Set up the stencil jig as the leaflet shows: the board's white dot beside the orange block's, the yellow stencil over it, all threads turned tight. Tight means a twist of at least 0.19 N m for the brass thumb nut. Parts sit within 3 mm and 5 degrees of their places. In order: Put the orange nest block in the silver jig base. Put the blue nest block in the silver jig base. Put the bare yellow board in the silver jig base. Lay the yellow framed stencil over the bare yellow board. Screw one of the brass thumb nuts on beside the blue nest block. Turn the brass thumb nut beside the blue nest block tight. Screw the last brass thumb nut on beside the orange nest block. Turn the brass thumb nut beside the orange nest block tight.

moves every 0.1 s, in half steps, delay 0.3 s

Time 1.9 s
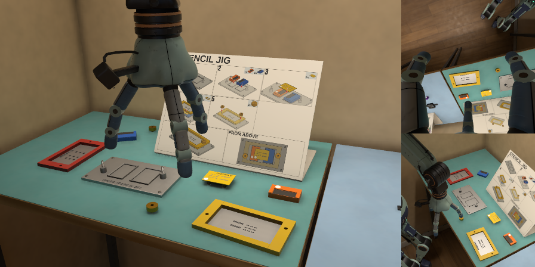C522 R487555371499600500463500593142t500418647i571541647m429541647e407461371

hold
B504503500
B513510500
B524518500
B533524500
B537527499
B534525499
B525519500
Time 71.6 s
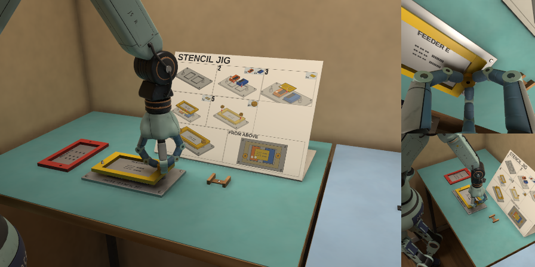C522 R475608452499600500591501458020t500482632i516507632m486511632e436475418

R500500500500556500500
R500500500500536500500
R500500500500528500500i482502491m508487492
R498500499500526500500
R500500497500526500500
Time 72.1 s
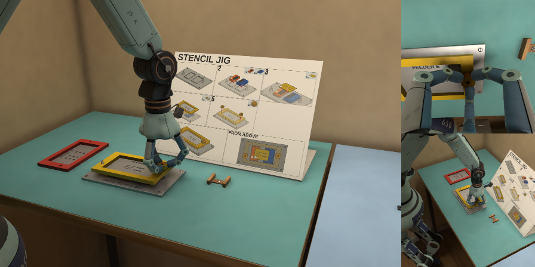C522 R475608452499600499552500415020t500482632i518504632m487512632e436474418

R498500499500526500500i481504490m508485491
R498500499500526500500
R500500500500494500500i481506490m507484491
hold
R498500499
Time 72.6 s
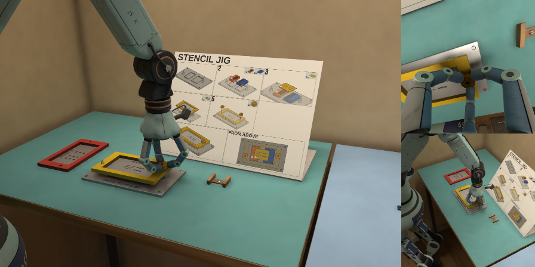C522 R475608452500600499531499405020t500483631i517504632m487513632e436474418

hold
Ri483504491m508483491
Rt500505497i487502494m507488494
R498498499t500502499i496501499m502496499
Rt500499500i501501500m499501500
R498496499t500496500i503502500m497502500
R498492499t500494500i505504499m495503499
R500488500t500492500i507507499m493502500
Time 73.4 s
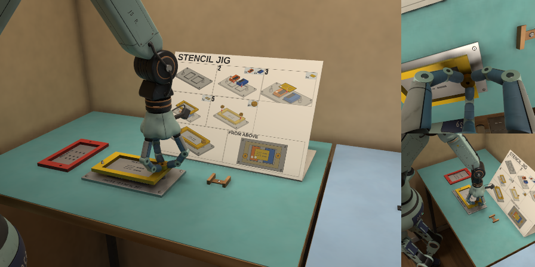C522 R475607452500600499536499407021t500482632i517505633m485512633e436475418

R500486500i505506500
R499480502500498500500m496500501
R494476508500490500500i500502501m498499500
R485484526500472500500t500500501
R472494546500452500500
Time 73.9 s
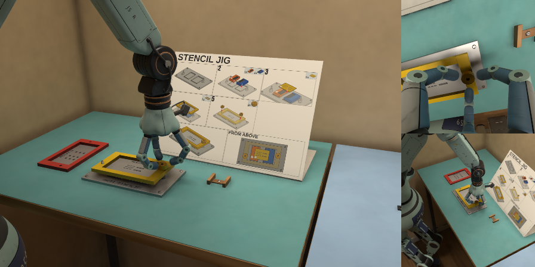C522 R475605452500600499536499407037t500473632i524512632m478515633e435473417

R456500570500434500500
R444500588500422500500
R435500601500418500500
R432500607502418501500
R431500609502418501500
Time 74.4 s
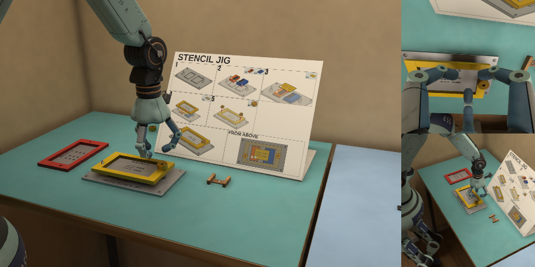C522 R468602464500600499570499429038t500473633i523514633m477514633e431472420

R434500611502416501500
R446500612502416501500
R464500611502418501500
R492500612502418501500
R517500612502416501500
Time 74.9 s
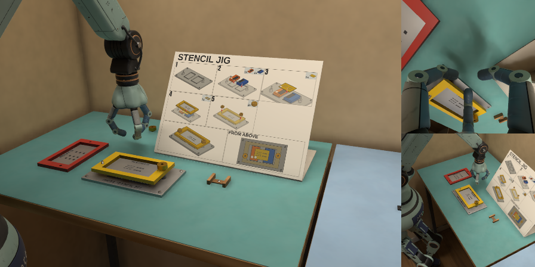C522 R450602493500600499600500500038t500473633i523514633m477514633e425477435

R538502608503416500500
R546508601503418500500
R542520583501428498500
R533532566501438498500
R521532542501458498500
